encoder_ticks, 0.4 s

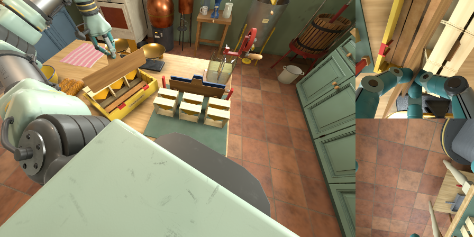R joints 130 87 -96 119 -145 164 52, 290 -459 1138, 0 0 -100, 0 100 0, 142, tips 0 -82 147, 71 41 147, -71 41 147. L joints 124 84 -108 88 -136 136 89, 368 582 1081, -1 -4 -100, -72 69 -2, 0, tips 0 6 146, 8 -6 147, -6 -3 146. Torso joints 383. Base. Head 32 59. Camera 80 37 1401, 43 27 -86, 53 -85 0
3527,3043,957,3403,402,3916,2641,142,0,-82,147,71,41,147,-71,41,147,3463,3004,823,3045,500,3599,3062,0,0,6,146,8,-6,147,-6,-3,146,383,0,0,2048,2415,2721

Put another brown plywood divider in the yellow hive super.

3526,3043,956,3402,402,3915,2641,142,0,-82,147,71,41,147,-71,41,147,3440,3047,820,3016,489,3559,3077,8,0,-9,137,-12,8,133,11,7,133,383,0,0,2048,2415,2721
